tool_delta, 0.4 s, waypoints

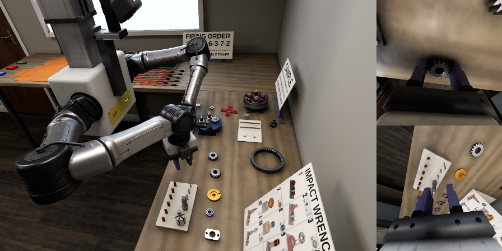R -63 548 519, 0 100 0, 92 0 40, 32. L -57 707 774, 0 100 -1, -19 -1 -98, 52. Base. Camera 727, -5 61 79, 100 8 0

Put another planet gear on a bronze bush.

R500500500 L500500500500500500480 B500500500
